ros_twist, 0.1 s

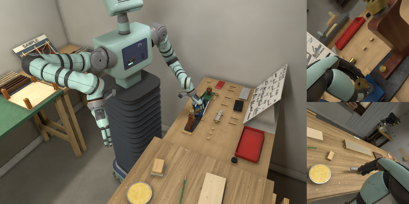R 397 -466 420, 0 0 -100, 87 -50 0, 81, tips 13 -10 103, 18 89 104, 3 90 105. L 357 234 54, 0 0 -100, -99 -16 0, 18, tips 12 -24 104, 20 -54 105, 5 -56 105. Base. Camera 972 -768 1081, -55 54 -63, 72 69 -5

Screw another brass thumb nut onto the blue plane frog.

right_twist: {linear: {x: 0.000, y: 0.000, z: 0.000}, angular: {x: 0.00, y: 0.00, z: 0.00}}
right_gripper: {position: 0.081}
right_thumb: {thumb_x: 0.000, thumb_y: 0.000, thumb_z: 0.000}
right_index: {index_x: 0.000, index_y: 0.000, index_z: 0.000}
right_middle: {middle_x: 0.000, middle_y: 0.000, middle_z: 0.000}
left_twist: {linear: {x: -0.001, y: 0.000, z: -0.008}, angular: {x: -0.02, y: -0.03, z: 0.00}}
left_gripper: {position: 0.003}
left_thumb: {thumb_x: 0.000, thumb_y: 0.000, thumb_z: 0.000}
left_index: {index_x: 0.000, index_y: 0.000, index_z: 0.000}
left_middle: {middle_x: 0.000, middle_y: 0.000, middle_z: 0.000}
cmd_vel: {linear: {x: 0.000, y: 0.000}, angular: {z: 0.00}}
